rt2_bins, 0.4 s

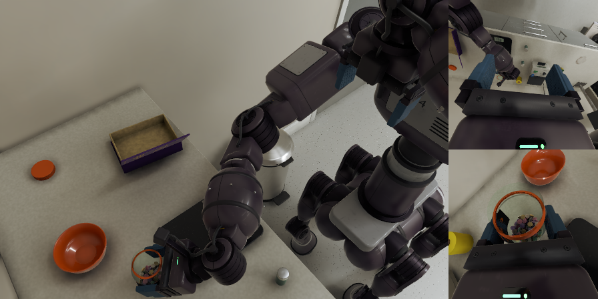R 862 -135 96, 67 -58 -46, -66 -75 -2, 71. L 459 -22 442, 0 0 -100, 0 100 0, 94. Camera 898 164 841, -38 -48 -79, -79 61 0

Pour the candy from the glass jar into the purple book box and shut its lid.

0 145 78 162 169 134 104 106 128 128 128 128 128 128 0
